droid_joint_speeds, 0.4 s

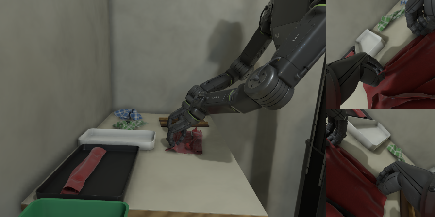R joints 15 36 -50 87 7 -43 53, 479 -201 10, 1 3 -100, 100 4 1, 0, tips 15 39 99, 18 50 103, 4 51 103, -11 51 102, -23 53 92. L joints 32 7 -77 70 -3 -58 75, 471 -48 10, 0 -4 -100, -100 9 0, 0, tips 14 -38 100, 17 -50 104, 4 -51 103, -11 -50 102, -24 -52 92. Torso joints 934. Base. Camera 483 853 373, 5 -97 -24, -100 -6 2

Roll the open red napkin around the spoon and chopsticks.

[-0.02, 0.00, 0.00, 0.01, -0.01, 0.00, 0.01, 1.00, 0.000, 0.006, -0.001, -0.002, -0.005, -0.002, 0.000, -0.003, 0.000, 0.000, -0.006, 0.000, -0.002, -0.006, 0.000, -0.01, 0.01, 0.00, 0.03, -0.01, -0.02, 0.00, 1.00, 0.001, -0.011, -0.003, 0.000, 0.007, -0.001, 0.000, 0.008, 0.000, 0.000, 0.006, 0.000, 0.000, 0.006, 0.000, 0.000, 0.000, 0.000, 0.000]
